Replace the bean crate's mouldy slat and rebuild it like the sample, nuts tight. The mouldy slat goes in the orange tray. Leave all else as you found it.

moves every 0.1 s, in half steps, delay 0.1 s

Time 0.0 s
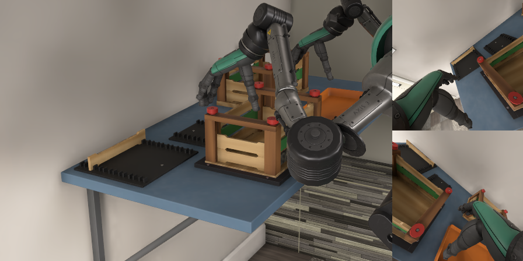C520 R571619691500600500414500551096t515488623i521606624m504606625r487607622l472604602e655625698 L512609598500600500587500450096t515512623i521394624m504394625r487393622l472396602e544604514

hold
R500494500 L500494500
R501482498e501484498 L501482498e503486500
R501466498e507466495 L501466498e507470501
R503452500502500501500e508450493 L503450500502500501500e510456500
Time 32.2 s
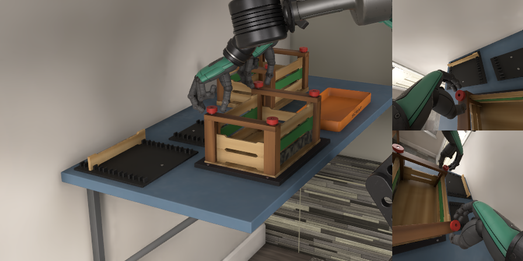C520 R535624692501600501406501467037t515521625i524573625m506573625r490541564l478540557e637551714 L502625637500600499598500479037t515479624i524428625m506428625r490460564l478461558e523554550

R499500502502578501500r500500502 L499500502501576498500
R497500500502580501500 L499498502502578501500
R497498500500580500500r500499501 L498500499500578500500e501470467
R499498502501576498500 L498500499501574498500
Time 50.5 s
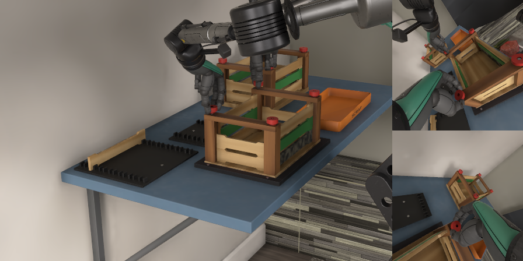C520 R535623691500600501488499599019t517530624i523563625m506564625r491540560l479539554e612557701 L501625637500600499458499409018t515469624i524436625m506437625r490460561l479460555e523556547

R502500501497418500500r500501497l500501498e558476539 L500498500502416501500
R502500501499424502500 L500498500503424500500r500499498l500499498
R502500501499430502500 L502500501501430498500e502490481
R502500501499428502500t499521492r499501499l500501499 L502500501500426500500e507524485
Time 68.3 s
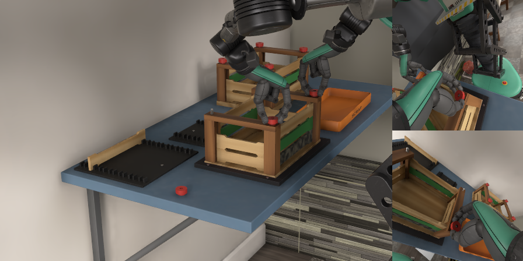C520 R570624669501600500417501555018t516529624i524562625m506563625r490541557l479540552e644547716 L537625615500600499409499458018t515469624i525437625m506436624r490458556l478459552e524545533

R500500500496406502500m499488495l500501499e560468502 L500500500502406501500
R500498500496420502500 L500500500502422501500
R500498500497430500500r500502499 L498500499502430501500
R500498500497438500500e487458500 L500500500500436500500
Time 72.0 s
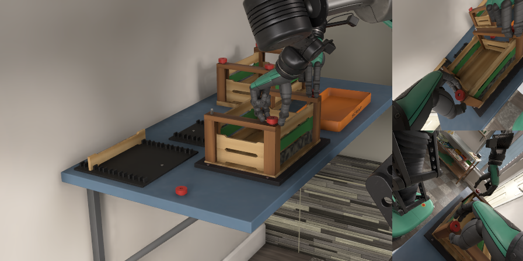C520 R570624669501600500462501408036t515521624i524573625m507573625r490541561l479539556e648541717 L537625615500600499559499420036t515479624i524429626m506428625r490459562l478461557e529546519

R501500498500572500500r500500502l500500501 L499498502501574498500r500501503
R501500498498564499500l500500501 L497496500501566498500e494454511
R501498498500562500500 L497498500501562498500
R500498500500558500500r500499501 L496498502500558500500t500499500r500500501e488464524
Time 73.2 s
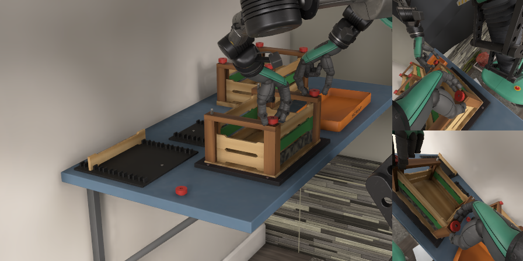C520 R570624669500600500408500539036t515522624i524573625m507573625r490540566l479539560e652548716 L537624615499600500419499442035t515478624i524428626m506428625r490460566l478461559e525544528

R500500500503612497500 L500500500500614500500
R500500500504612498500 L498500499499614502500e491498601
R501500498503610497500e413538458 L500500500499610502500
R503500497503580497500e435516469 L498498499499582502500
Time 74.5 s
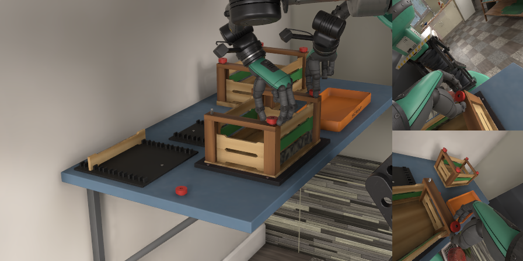C520 R570624669500600500502500600031t515524625i524569625m506569625r490540566l479539560e623560707 L537625615500600500416500554029t515475624i524432626m506431625r490460566l478461559e522545557

R500500500499474502500t501511497i499495499m500495498r500500498l500501498 L501500498500472500500t501485495i499507497m500507497r500500497l501500498
R500500500500446500500t502520493i498492497m499491495r500500497l501500497e526470521 L501500498500444500500t502476492i498512496m499512496
R500500500500418500500t502524492i498489497m500488496l501501497 L501500498500416500500t502481494i499509497m500509497r500500497l501499497
R500498500497398500500r500500497l501501497 L501498498502398501500t502480494i499510498m500510497r500500497e503496413
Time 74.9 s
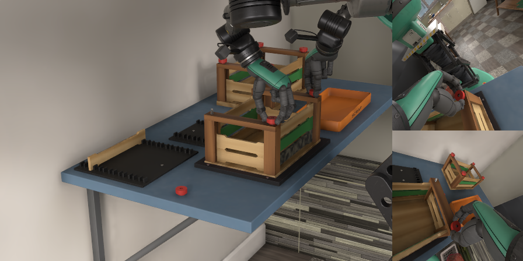C520 R570624669500600500483500598019t516529624i523563625m506564625r490540564l479539558e626558709 L537625615500600499407500536019t515470623i524437625m506435624r490460564l479461558e522545553

R500498500497388500500r500500497e595448538 L501498498503390500500t502479493i499510497m500510496l501500498
R500498500499386502500m499489496l500500498 L500500500501386498500t503479493r500500497l500500498
R500498500499386502500r500500497l500500498 L500500500500386500500l500500498e523488405
R501500498496390502500 L498500499500390500500
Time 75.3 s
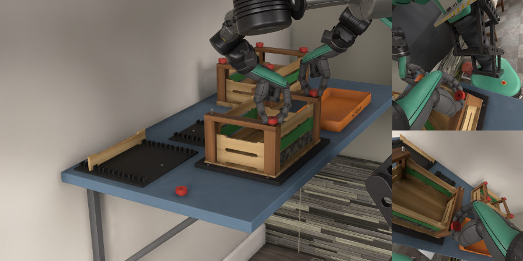C520 R570624669501600500419500558018t516530624i523562625m506564625r490540561l479540555e643548716 L537625615500600500408500461018t515470624i524437625m507436625r490460561l479460555e523545534

R500500500496404502500t501522492r500501497l500501498e566464504 L498500499502404501500r500499497l500499498
R500500500496418502500 L498500499502418501500
R500500500497428500500 L498500499500426500500
R498500499499436502500t500522493r499501499l500501498 L498500499500436500500r500499499l500499498
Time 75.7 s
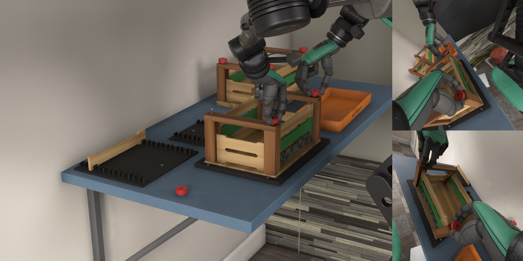C520 R570624669501600500400501491018t516530624i523563625m505564625r491541558l479541553e657541717 L537625615499600499455499411018t515470624i524437625m507435624r490459558l478459553e528541520

R498498499499444502500e476456498 L500500500500444500500e513510474
R498498499499448502500 L500500500500448500500
R497500500500450500500r500501499e467470496 L498500499502448501500r500499499
R497500500500448500500e487510500 L498500499502446501500e505510491
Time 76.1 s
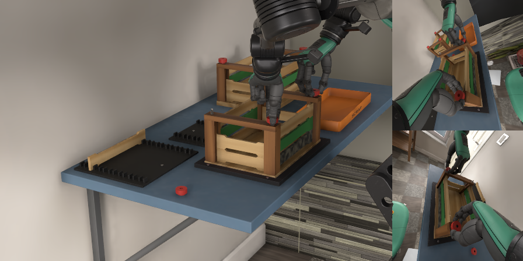C520 R570624669500600500413500451018t515530624i523562625m505564625r490542557l478542551e654532717 L537624615500600499496499400018t515470624i524437625m506435625r490458557l478458551e531542514

R497500500500440500500e497544503 L499500502500438500500t502484495i498507498m499508497r500499499e503524497
R499500502500434500500e493554502 L499500502500432500500
R499500502497428500500 L497500500500428500500t503481494i498509498m499509497
R498500499497412500500 L497500500502414501500t503479493i498511497m500511496
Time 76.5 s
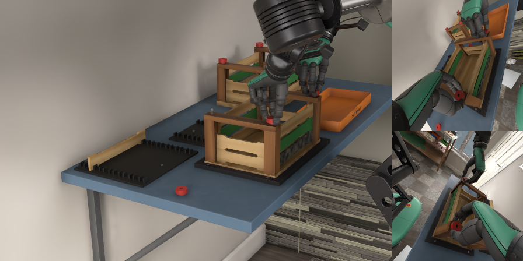C520 R570624669500600501440501420018t516530624i523562625m505563625r490542556l478542551e652538717 L537625615500600499538499407019t515470624i524437625m506435625r490458556l478458551e532547514

R498500499499394502500t499522492m500490496r500501500e419522489 L497500500502396501500
R498500499500386500500 L497500500501386498500m500510496e470546594
R498500499498386499500 L497500500501386498500
R498500499498386499500e403506468 L497500500500386500500
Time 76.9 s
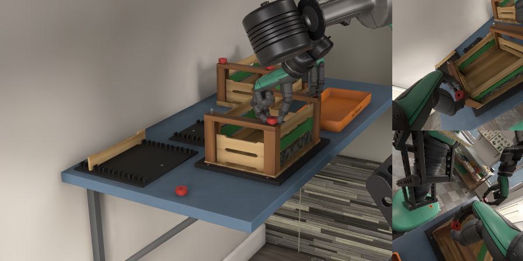C520 R570624669499600501495501400018t516530624i523562625m505564625r490543556l478542551e638542715 L537625615500600500583500445018t516469624i523436625m506436625r490457556l478458551e527556526

R497500497498388499500 L497500500497388500500
R497500497501402498500t498522492 L498500499497404500500e503536585
R498500496501424498500 L498500499498426499500e494500567
R500500497501456498500 L498500499498458499500e492482542
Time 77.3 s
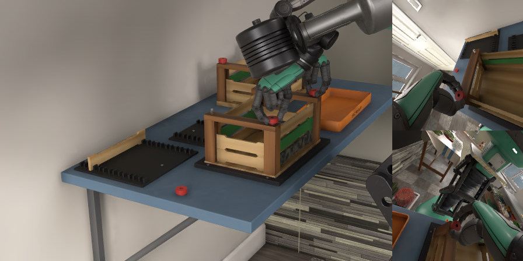C520 R570624669499600499573500432018t516531624i523563625m506564625r490543556l478542551e620543709 L537625615500600501596500529018t516470624i523437625m506436625r490457556l478458551e527566546

L498500499498484499500
Rt497521493i499490497
Lt501478492
Rt498516495i499493498m500492497 Lt500484494i499507497m500507497
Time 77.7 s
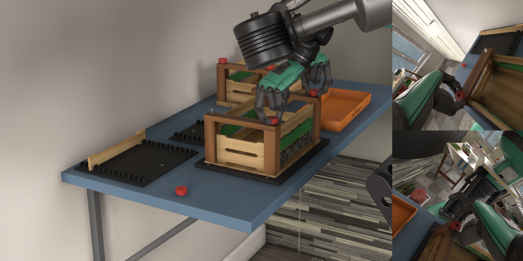C520 R570624669500600500585500447018t516531624i523563625m506564625r490543556l478542551e617543707 L537625615500600500589500546018t516470624i523437625m506436625r490457556l478458551e526564552

R500498497t500506498i499498499m500497499 Lt500494498i500503499m500502499
Rt501500500i499501500m500501500 L500498497500502500500t500501500i500499500m500499500e495486503
R503498497500510500500t501499500i500502500m500501500 L500498497500512500500t500501500i500499500e490472500
R501498498500528500500t500498500i500502500m500502500 L500498497500528500500t500501500i500498500m500498500
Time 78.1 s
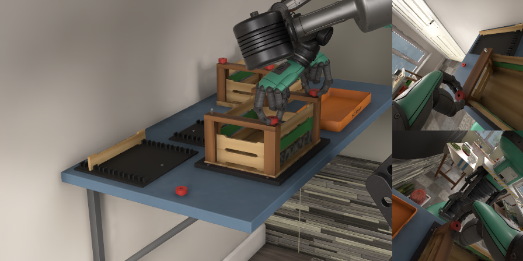C520 R570624669500600500585500447020t516529624i524564625m506565625r490543556l478542551e617543707 L537625615500600500589500546021t516472624i524436625m506435625r490457556l478458551e525563552

R501498498501562498500t500498500i500502500m500502500e538498520 L500498497500562500500t500501500i500497500m500497500
R501500498501592498500t500494500i500506500m500505500r500499501l500499501 L501500498500594500500t499505500i500494500m500494500r500501502l500501501
R501498498501608498500t499494500i500508500m500505500r500500503 L501498498500610500500t498506500i500494500r500503503
R503498500501612498500i500505500r500498506l501498505e596494534 L501498498500614500500i500495500m500496500r500502506l501502505
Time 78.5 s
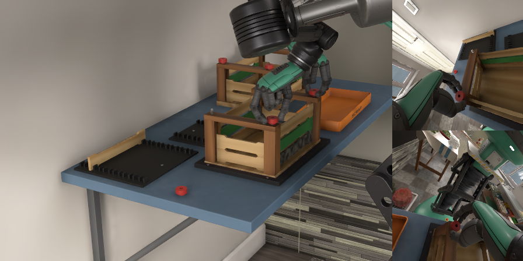C520 R570624669500600500557500418027t516526624i524567625m506568625r490543556l478542551e625543711 L537625615501600500600499507028t517475624i523433625m506432625r490458556l478458551e523555544

R503500500501614498500r500499504l500499504 L501498498500614500500t499502500r500501504l501501503
R503500500500612500500r500497504l501498504e595484520 L501498498502614501500r500500503l501501506
R503500500502604501500r500498503l500499505 L500498500502606501500r500499504
R502498501502596501500r500499503 L503498500500598500500r500500504l500501504e523464446
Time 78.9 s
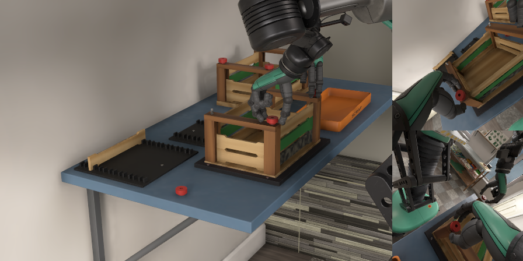C520 R570624669501600500479500402036t515522624i524573625m506572626r490541562l478540555e644541716 L537625615501600499573499432036t515479624i524428625m506428625r490460561l479460555e527547523

R500500500500586500500r500500502 L500500500500588500500l500500502
R498498499500574500500r500500502 L499498502501574498500r500500502l500500501
R500500497500564500500r500500502e526494500 L499498502501566498500e495460509
R501498498500560500500 L499498502501562498500
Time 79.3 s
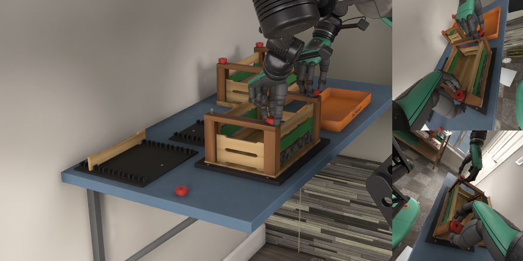C520 R570624669500600501426501433036t515521624i524572625m506572626r490540565l478539559e655537717 L537624615500600499519499402036t515479624i524428625m506428625r490460565l479461559e530540516

R501500498500558500500 L497498500501558498500e491472524
R500498500500556500500 L497498500500556500500e494500513
R499500502500556500500 L500500500500556500500e496526505
R499500502503556500500 L502500501501556498500e495540509
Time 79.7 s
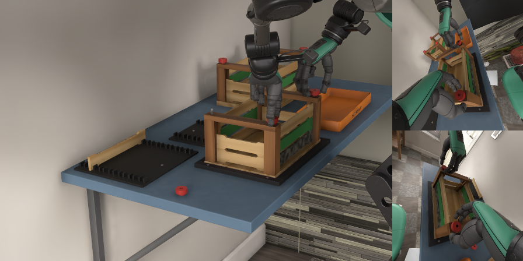C520 R570624669500600500407500464036t515521624i524572625m506572626r490540566l478539560e659540717 L537624615500600500482500402036t515479624i524428625m506428625r490460566l479461559e528535519

R497500500503570500500 L500500500501570498500e491542521
R498500499503592500500 L500500500500594500500
R499498502503608500500 L502498501501610498500
R497498503503612500500e402540488 L500498503501614498500e474514590
